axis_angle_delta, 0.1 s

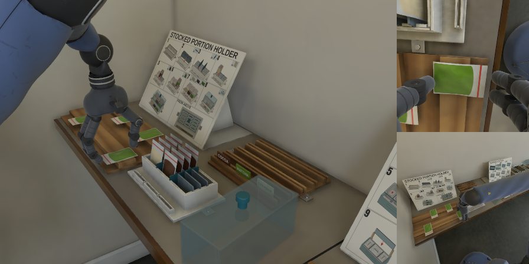R 594 29 45, 7 1 -100, -100 -6 -7, 82, tips 0 -53 176, 15 51 178, -15 52 178. Base. Camera 343 -853 518, 45 78 -44, 86 -50 -1

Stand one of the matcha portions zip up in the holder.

position: -0.1 0.0 -1.1; gripper: 8.3; thumb: 0.0 0.0 0.0; index: 0.0 0.1 0.0; middle: 0.0 0.0 0.0
base: 0.0 0.0 0.0
